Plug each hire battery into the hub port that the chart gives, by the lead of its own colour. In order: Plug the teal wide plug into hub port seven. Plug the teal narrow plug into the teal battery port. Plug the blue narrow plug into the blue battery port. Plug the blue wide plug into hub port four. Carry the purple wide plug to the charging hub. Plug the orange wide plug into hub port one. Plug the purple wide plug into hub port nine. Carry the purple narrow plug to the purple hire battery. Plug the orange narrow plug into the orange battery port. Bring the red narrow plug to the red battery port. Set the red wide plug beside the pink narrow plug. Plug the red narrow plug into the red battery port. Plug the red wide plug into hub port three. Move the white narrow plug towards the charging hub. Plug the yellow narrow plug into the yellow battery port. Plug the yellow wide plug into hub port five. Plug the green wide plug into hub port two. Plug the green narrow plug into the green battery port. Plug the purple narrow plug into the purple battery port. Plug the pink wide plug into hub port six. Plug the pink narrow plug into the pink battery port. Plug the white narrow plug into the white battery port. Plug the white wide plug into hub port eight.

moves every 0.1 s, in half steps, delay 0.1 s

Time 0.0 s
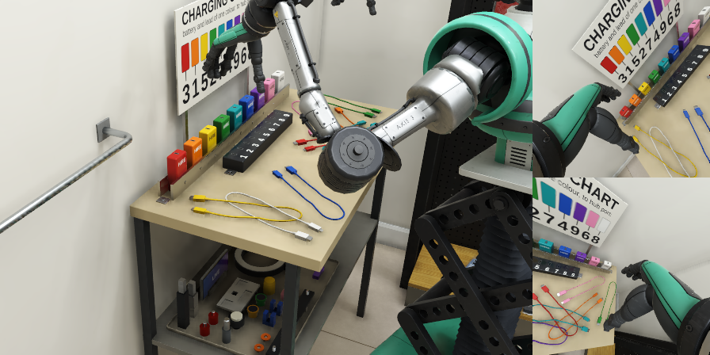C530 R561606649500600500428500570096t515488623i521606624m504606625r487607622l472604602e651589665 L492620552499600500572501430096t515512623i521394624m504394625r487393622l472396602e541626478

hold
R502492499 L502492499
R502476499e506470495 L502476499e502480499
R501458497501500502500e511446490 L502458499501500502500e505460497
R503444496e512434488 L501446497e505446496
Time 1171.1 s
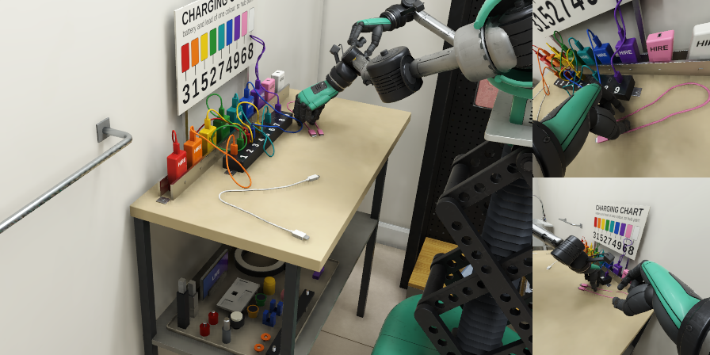C530 R573648681469579447410458490007t515531624i515563626m506544574r490540566l479539560e669643658 L535685645494598521596500528008t515470624i515436626m506456575r490460566l479461560e573618560

hold
Lt500500501
Lt500498501i500503500
Lt500496500i500506500
Lt501495500i501506500
Lt501494500i501506500
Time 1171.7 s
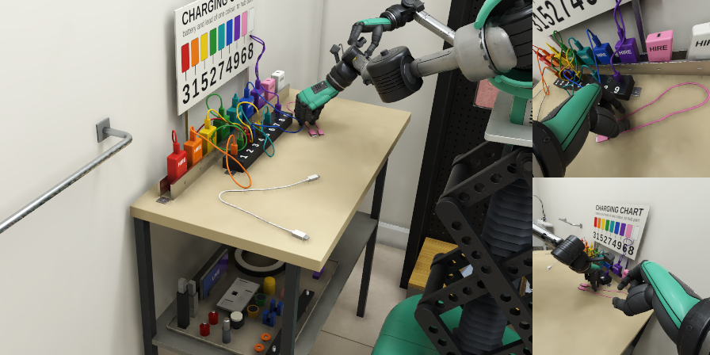C530 R573649681469579447410458490007t515531624i515563626m506544574r490540566l479539560e669643658 L535685645494598521596500528005t514468625i515440626m506456574r490460566l479461560e573618560

Li501506500
Lt501494500i501506500m500500501
Lt500493499i501506499
Lt500493499i501506498
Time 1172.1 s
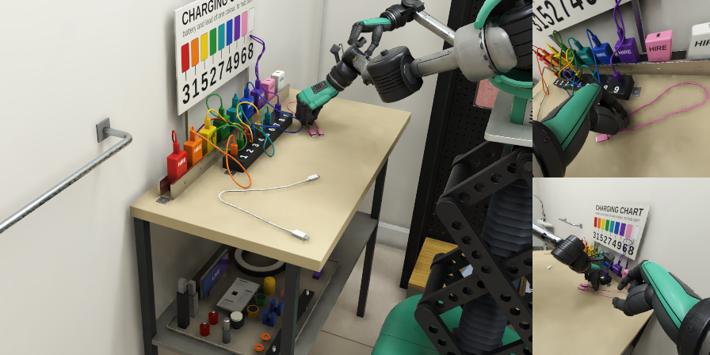C530 R573649681469579447410458490007t515531624i515563626m506544574r490540566l479539560e669643658 L536685646495598521596500528000t515464625i517447626m506456574r490460566l479461560e573618560

L498508496t500493499i501505498
L498500496t500493499i500503499
L497490497t500492499
L497482499
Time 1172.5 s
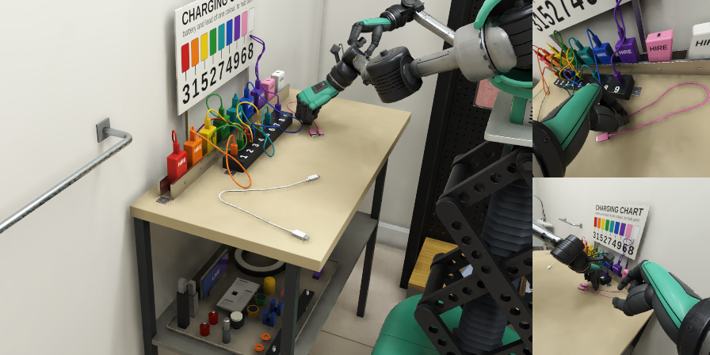C530 R573649681469579446410458490007t515531624i515563626m506544574r490540566l479539560e669643658 L535685645494598520596500528000t515460625i517448625m506456575r490460566l479461560e572618560

L500476500t500493499
L500472500
L499472498i500504499
L500482500t501490497i501509497m500500499l500500499
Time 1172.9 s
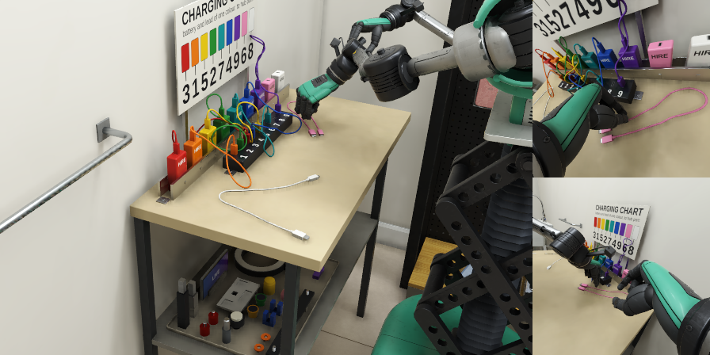C530 R573649681469579446410458490007t515531624i515563626m506544574r490540566l479539560e668643658 L535680645494598521596500528000t514458626i516447626m506456575r490460566l479461560e571617559

Lt500498499i500503499m500500497r500499498l500500498
Lt500499499m500500498r500500499
L502498499t501499499m501500500l501500500
Lt501494498i501506498m501500500l501500500
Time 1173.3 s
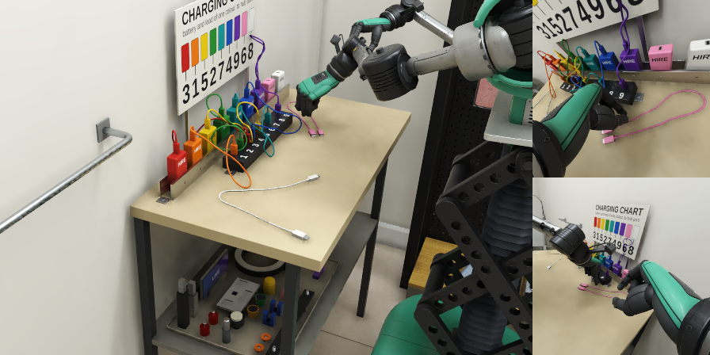C530 R573649681469579446410458490007t515531624i515563626m506544574r490540566l479539560e669643658 L535678645494598520596500528000t514459625i516447626m506456572r490460565l478461558e570617558

Li501506498m500500499r500500499l500499499
Lt501493498i501506498m499500497r500499498l500499498
Li501506498r500500497l500500498
Lt501494498m500500497r500499498l500500498
L500500500r500499498
L501500497i501505499
L505504482500504500500t501499498i501501499m500500501r500500501l501500500
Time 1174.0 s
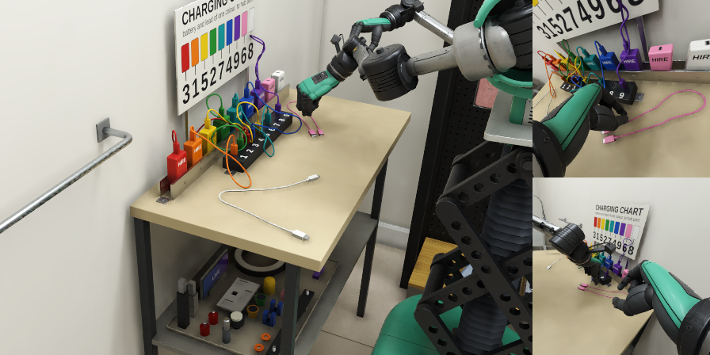C530 R573649681469579446410458490007t515531624i515563626m506544574r490540566l479539560e669643658 L535678645494598520596500528000t515459625i516448626m506456569r490459561l478460556e570617558

L510508467500510500500t500506499i499494500m500500504r500501503l500500502
L510510458500514500500t500511499i499489500m500500505r500502503l500501504e469508444
L510508458500514500500m500500504r500501503l500501503
L508504473i499494500r500500502
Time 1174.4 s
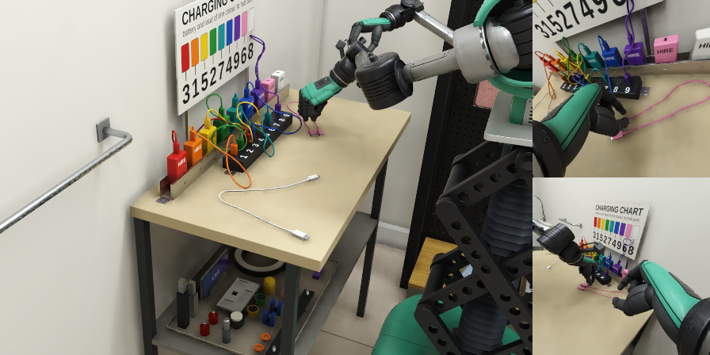C530 R573649681469579446410458490007t515531624i515563626m506544574r490540566l479539560e669643658 L537680639495598521598500521002t515466624i516441626m506456573r490460564l478461558e566618551

hold
hold
Lt500500501
hold
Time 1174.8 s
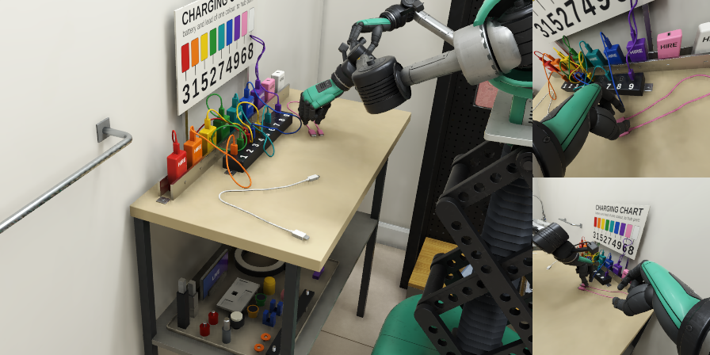C530 R573649681469579446410458490007t515531624i515563626m506544574r490540566l479539560e669643658 L538680636496598521598500519008t515470624i515437626m506456574r490460566l478461559e564619546

Lt500499500
hold
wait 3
L497510499500502500500
L494518501
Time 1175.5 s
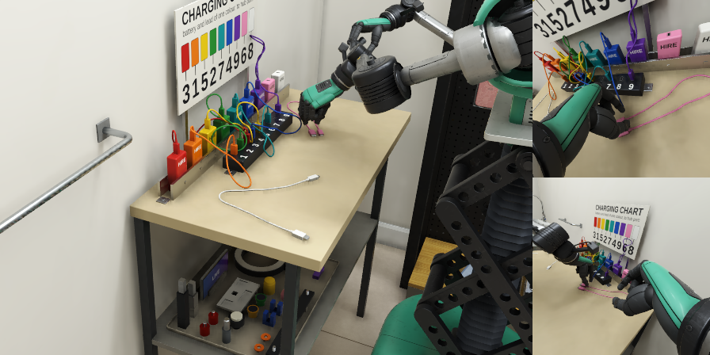C530 R573649681469579446410458490007t515531624i515563626m506544574r490540566l479539560e669643658 L538680636496598521598500519007t515469624i515437626m506456574r490460566l478461559e564619547

L496520500
L498518501
L500516500
L500514500i500501500
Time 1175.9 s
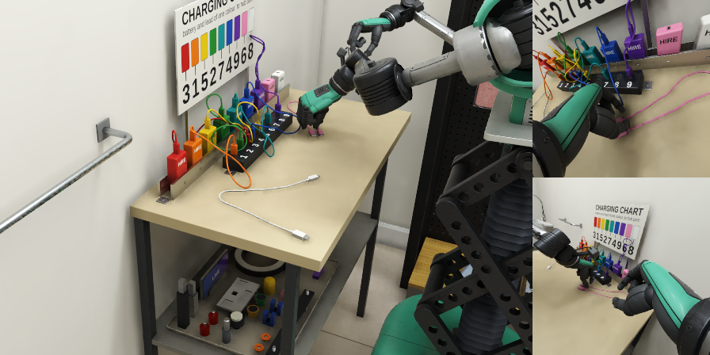C530 R573649681469579446410458490007t515531624i515563626m506544574r490540566l479539560e669643658 L537684636496598521598500518007t515469624i515437626m506456574r490460566l478461559e565620547

hold
hold
hold
L504504498t500498501i500503500
L506502499t500496500i500505500
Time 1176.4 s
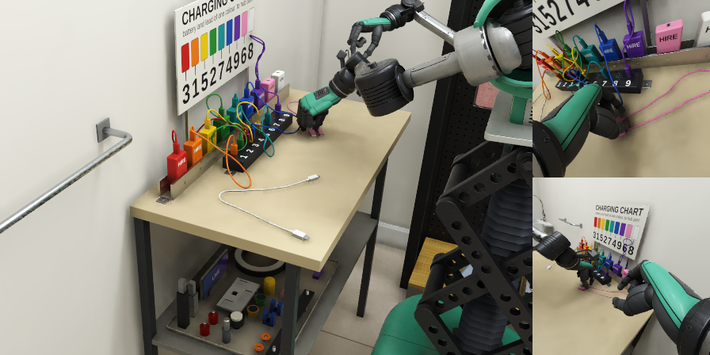C530 R573649681469579447410458490007t515531624i515563626m506544574r490540566l479539560e669643658 L537685637496598521598500518007t515469624i515438626m506456574r490460566l478461559e565621547

Lt500496500i500506500
Lt500496500i501506500
Lt500496500i501506500
Lt500496500i501507499
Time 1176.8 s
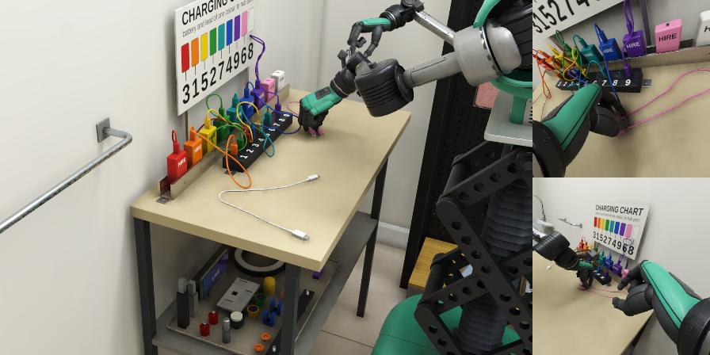C530 R573649681469579446410458490007t515531624i515563626m506544574r490540566l479539560e669643658 L538685637496598521598500518001t515465624i516442626m506456574r490460566l478461559e565621547

Lt500496500i501507498
hold
R500500500 Lt500495498i501507498m500500499
Lt501493497i502509497m500500497r500500498l501499498
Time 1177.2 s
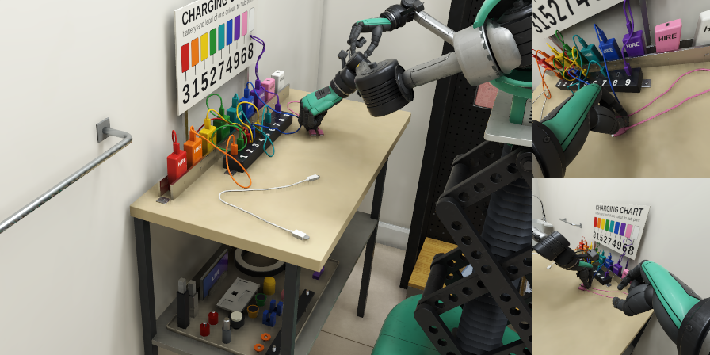C530 R573649681469579446410458490007t515531624i515563626m506544574r490540566l479539560e669643658 L538685637496598521598500518000t515462625i517447626m506456574r490460566l478461559e565621547

Lr500500497
L499496498i501508497m500500497r500500497l501500497
L499492498m500500497r500499498l500500498
L499486498r500499498
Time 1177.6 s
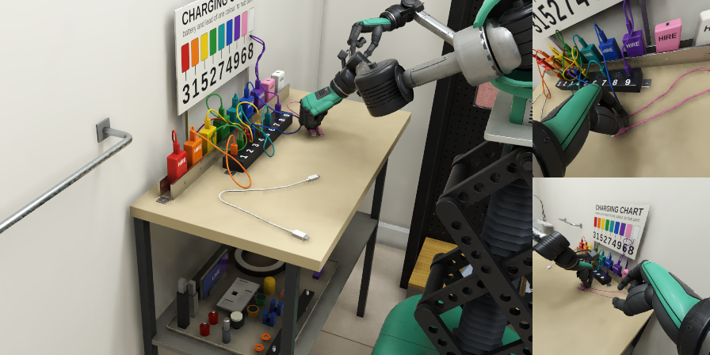C530 R573649681469579446410458490007t515531624i515563626m506544574r490540566l479539560e669643658 L538685637496598521598500518000t515460624i518451625m506456571r490460563l479461557e565621547

L500484500t501494498m500500497r500499498l500499498
Lm500500497r500500497
Lt501493498i501507498m500500497r500500497l500499498
Lt501491498i501509497m500500497l500499498
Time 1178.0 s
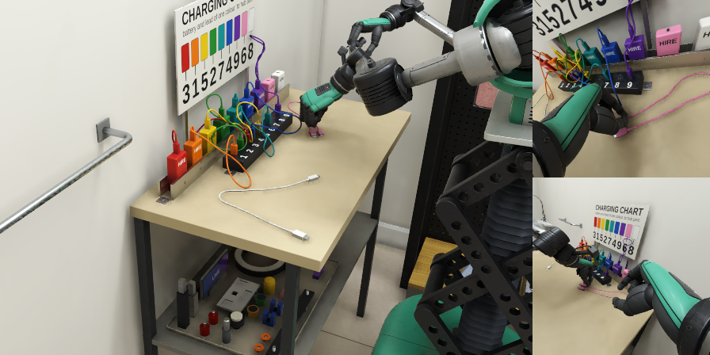C530 R573649681469579446410458490007t515531624i515563626m506544574r490540566l479539560e669643658 L538683637496598521598500518000t515460624i517451625m506456568r490459561l479460555e565620547

Lt502490497i502511496r499499498l500499498
Lt502488496i502512495m500499498r499499498l500499498
Lt502486495i502512495m500499498
Lt502492498i501505498m500499497r500499498l500499498
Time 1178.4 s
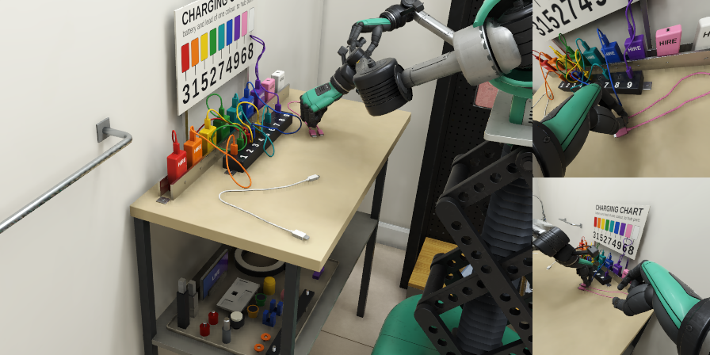C530 R573649681469579446410458490007t515531624i515563626m506544574r490540566l479539560e669643658 L538683637496598521598500518000t514461624i517451625m506456564r490458557l478458552e565620547

Lt502496499i501502499m500499500r500499499l501500500
Li501502499m500500502r500500501
Lt501499499i500499500m500501505r500500503l501502502
L497498499t501505500i499493501m500502507r500501504l501503504
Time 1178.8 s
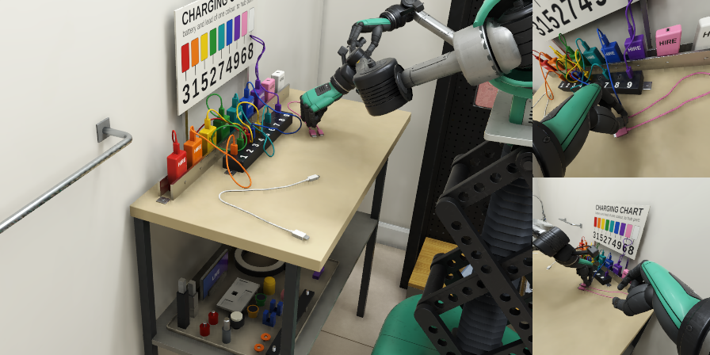C530 R573649681469579446410458490007t515531624i515563626m506544574r490540566l479539560e669643658 L538683637496598521598500518000t514460624i517449625m506455563r490458557l479458551e565620547

Lt500508500i498489500m500502508r500502507l500501504
Lt500508500m500500507r500500504l500501503
Lr500500504
Lr500500502l500500502
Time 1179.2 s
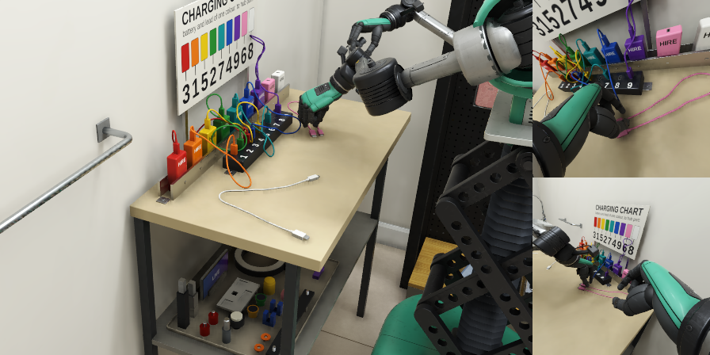C530 R573649681469579446410458490007t515531624i515563626m506544574r490540566l479539560e669643658 L537682636496598521598500518005t514468624i516439625m506457573r490459563l478461556e564620547

Lt501500500r500500502l500500502
Lt501499501i500501500r500500502
Ll500500502
Lr500501501
Ll501500501
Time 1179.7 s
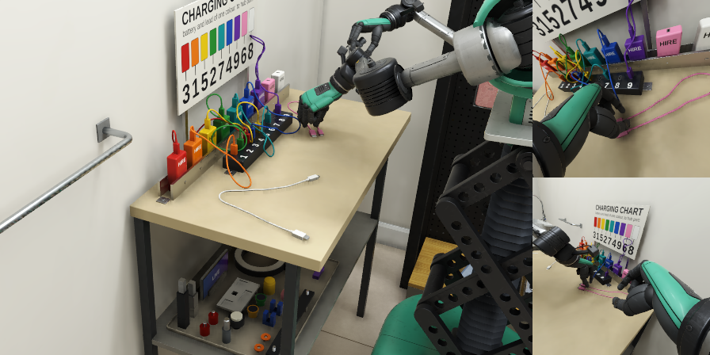C530 R573649681469579446410458490007t515531624i515563626m506544574r490540566l479539560e669643658 L537682636496598521598500518005t515468625i516439625m506456574r490459566l478461559e564620547

L500500500
L500504500
L500508500
L500510500
L500512500
